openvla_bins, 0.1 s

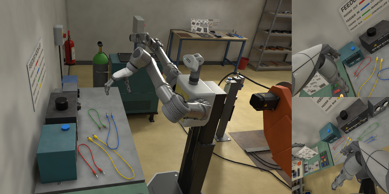R -52 -216 1587, 29 77 -57, -78 54 33, 104, tips 9 -10 133, 25 112 135, 6 113 135, -11 113 131. L -152 -35 1299, -9 87 48, 97 -4 25, 104, tips 9 10 133, 25 -112 135, 6 -113 135, -11 -113 131. Base. Camera 2019, 9 -87 -48

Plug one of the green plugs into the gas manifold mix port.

120 127 120 105 164 104 255 128 128 128 128 128 128 128 128 128 128 128 128 128 128 128 128 128 128 255 128 128 128 128 128 128 128 128 128 128 128 128 128 128 128
